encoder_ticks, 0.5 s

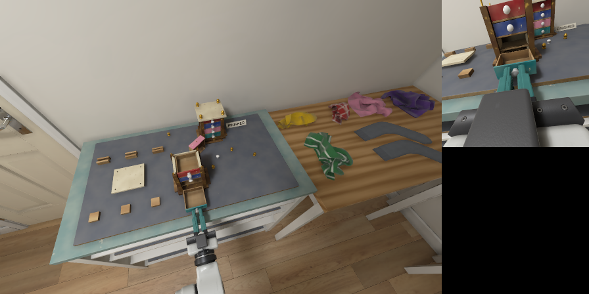R joints -115 44 131 74 -34 40 -6, 710 211 44, 100 0 0, 0 -100 0, 13. Torso joints 597. Base. Camera 514 176 680, 58 -15 -80, -26 -97 0
738,2547,3538,2888,1660,2505,1974,13,597,0,0,2048

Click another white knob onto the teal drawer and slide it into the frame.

763,2533,3515,2868,1664,2505,1970,0,597,0,0,2048
